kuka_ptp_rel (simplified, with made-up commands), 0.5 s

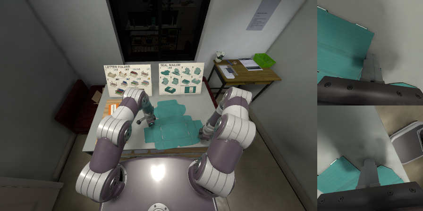R joints 30 50 33 96 2 1 -101, 338 -347 12, 0 0 -100, -94 35 0, 0. L joints -19 63 19 79 -1 19 -50, 464 51 12, 1 0 -100, 94 34 1, 0. Torso joints 846. Base. Camera 17 -3 864, 60 -2 -80, -4 -100 0

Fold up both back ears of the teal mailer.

R: PTP_REL {A1 10.25, A2 1.49, A3 -3.45, A4 2.34, A5 -5.14, A6 -0.38, A7 -5.11}
L: PTP_REL {A1 -7.12, A2 4.13, A3 -3.93, A4 -6.00, A5 -0.19, A6 5.79, A7 7.30}
SET_torso({t1 -2.1})
SET_base({forward 0.0, left -0.3, turn_left -0.06})
